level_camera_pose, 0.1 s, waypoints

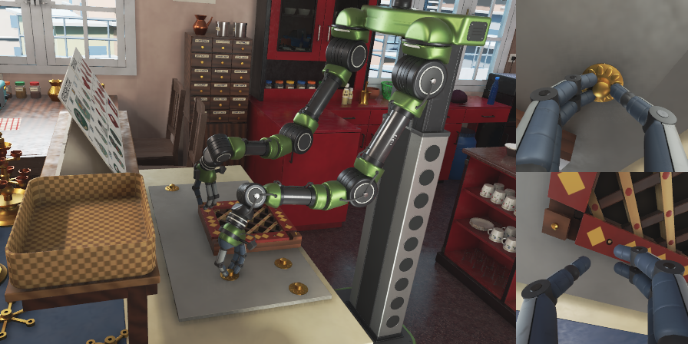R -138 713 1436, 0 100 -3, 71 -2 -71, 27, tips 0 -23 145, 12 22 147, -12 22 146. L -25 774 1128, 0 100 0, -67 0 -74, 15, tips 0 18 146, 12 -14 147, -12 -15 147. Base. Camera 808, 3 37 93, 100 -8 0
R466678609500600497571498429027t500500500i500500500m500500500 L494693532500600500433500426015t500500500i500500500m500500500 B500500500

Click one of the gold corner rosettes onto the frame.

R461676619475595485513488402025i500499500 L493692533500600500433500425000t500472486i500519491m500520491 B501500500
